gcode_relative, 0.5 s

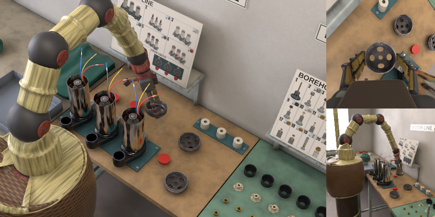R 629 -36 105, 5 -33 -94, -72 -67 20, 96. Base. Camera -481 -851 1594, 56 39 -73, 60 -80 4

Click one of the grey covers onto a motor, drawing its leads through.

G91 G1 X9.3 Y-8.2 Z60.4 A0.6 B11.3 C16.3 S83.8
